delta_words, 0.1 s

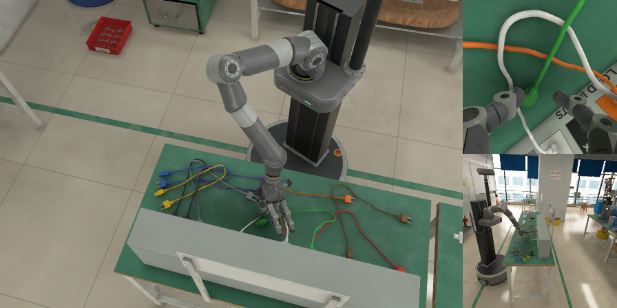R 69 1648 625, -9 83 -56, 50 -44 -74, 39, tips 0 -33 177, 30 125 157, 0 29 178, -30 124 157. Base. Camera 2471, -4 87 49, 100 5 0

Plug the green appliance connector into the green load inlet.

R left 1 down 1 tipaway 2 cw 1 tipleft 1 close 10t500506498i500498501m500492498r500498502 B500500500
